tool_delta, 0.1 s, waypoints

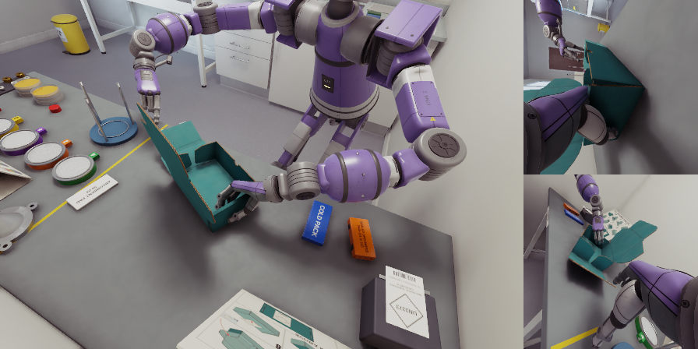R -316 488 685, -5 95 -30, 39 -26 -89, 70, tips 15 -11 123, 15 103 124, 6 44 74, -10 40 66. L -43 549 345, -53 71 -47, 67 1 -74, 5, tips 15 -40 123, 21 -59 124, 4 -61 124, -12 -61 121. Base. Camera 1378, 6 74 67, 100 -8 0

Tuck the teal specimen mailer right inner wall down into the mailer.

R499492508501503501502t500498500i500501500m500500500r500500500 L504502504501499500496t501487495i499506498m500503498r499501500 B500500500
